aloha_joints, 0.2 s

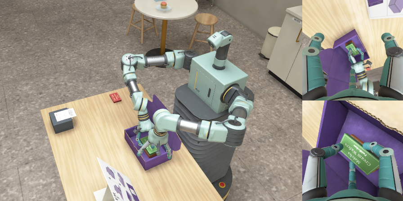R joints 93 25 -108 107 -101 50 -21, 463 31 860, 2 50 -87, -4 -87 -50, 57, tips 0 -35 146, 33 18 147, -33 18 147. L joints 115 38 -107 90 -91 95 17, 532 179 1032, 0 -21 -98, 100 -4 0, 142, tips 0 82 146, 71 -41 147, -71 -41 146. Torso joints 317. Base. Camera 1046 907 2127, -41 -62 -67, -85 52 4
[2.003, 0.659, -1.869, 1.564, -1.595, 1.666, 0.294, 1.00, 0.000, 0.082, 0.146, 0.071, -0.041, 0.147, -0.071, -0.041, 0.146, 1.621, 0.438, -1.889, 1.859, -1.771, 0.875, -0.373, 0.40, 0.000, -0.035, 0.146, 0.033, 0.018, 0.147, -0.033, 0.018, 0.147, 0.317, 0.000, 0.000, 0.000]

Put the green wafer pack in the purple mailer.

[2.002, 0.660, -1.869, 1.564, -1.594, 1.666, 0.294, 1.00, 0.000, 0.082, 0.146, 0.071, -0.041, 0.147, -0.070, -0.041, 0.147, 1.601, 0.436, -1.898, 1.855, -1.793, 0.861, -0.361, 0.30, 0.000, -0.035, 0.146, 0.007, 0.014, 0.139, -0.008, 0.015, 0.139, 0.317, 0.000, 0.000, 0.000]
